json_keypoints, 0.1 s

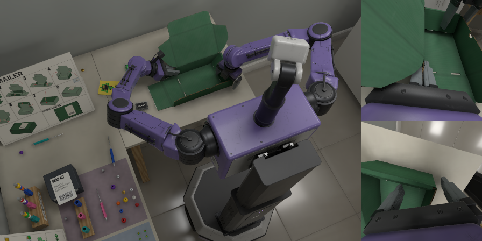R 418 -88 842, 7 0 -100, -90 -42 -7, 94. L 544 117 840, -6 -82 -57, -100 7 0, 7. Base. Camera -304 433 2321, 37 -15 -91, -37 -93 0
{"right": {"points": [409.0, -88.7, 962.1, 469.3, -64.1, 846.3, 366.2, -112.1, 838.5]}, "left": {"points": [551.7, 215.3, 908.4, 531.2, 117.9, 840.0, 557.7, 116.0, 840.0]}, "base": [0.0, 0.0, 0.000]}

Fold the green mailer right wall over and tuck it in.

{"right": {"points": [417.6, -107.7, 953.5, 473.6, -63.5, 841.5, 407.5, -155.5, 830.0]}, "left": {"points": [551.9, 215.0, 907.4, 534.4, 117.5, 839.0, 554.8, 116.0, 839.0]}, "base": [0.1, 0.0, 0.000]}
